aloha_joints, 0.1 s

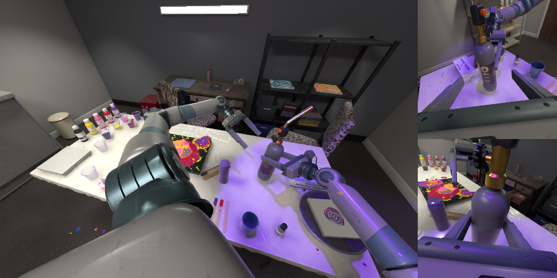R joints 60 -2 -77 70 -83 33 -45, 600 353 204, 0 92 -39, 100 1 1, 73. L joints 17 71 -17 85 132 -72 99, 559 454 251, 28 -84 -47, -95 -32 0, 128. Torso joints 744. Camera 97 79 737, 36 66 -66, 88 -48 0
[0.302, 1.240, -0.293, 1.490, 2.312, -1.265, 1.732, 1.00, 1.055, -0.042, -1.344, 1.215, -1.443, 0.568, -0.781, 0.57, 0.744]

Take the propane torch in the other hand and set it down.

[0.301, 1.242, -0.292, 1.490, 2.313, -1.266, 1.730, 1.00, 1.009, -0.052, -1.334, 1.171, -1.422, 0.569, -0.862, 0.49, 0.745]
